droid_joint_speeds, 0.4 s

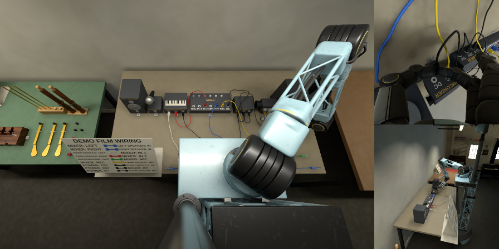R joints 36 79 -30 102 -92 -71 -33, 448 -369 69, 42 51 -75, 0 83 56, 5, tips 0 -16 158, 30 92 177, 0 12 159, -30 92 177. Torso joints 780. Base. Head 0 69. Camera -4 203 1105, 36 0 -93, 0 -100 0

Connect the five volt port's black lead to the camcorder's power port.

[0.02, 0.03, 0.01, -0.05, -0.03, -0.03, 0.03, 1.00, 0.000, 0.000, 0.000, 0.000, 0.003, -0.002, 0.000, 0.000, 0.000, 0.000, 0.003, 0.000, -0.001, 0.000, 0.000, 0.000, 0.00, 0.00]
